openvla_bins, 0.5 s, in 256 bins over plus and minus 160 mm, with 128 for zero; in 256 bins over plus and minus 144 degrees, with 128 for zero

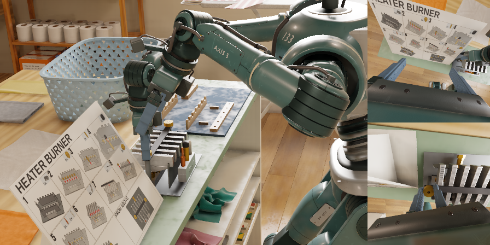R -94 75 1543, 5 92 39, -2 -39 92, 24. L -66 -13 1239, -41 79 47, 25 -39 88, 110. Base. Camera 792, -5 -92 -40

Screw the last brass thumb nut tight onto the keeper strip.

128 128 128 131 177 149 0 128 128 128 128 128 128 255 128 128 128
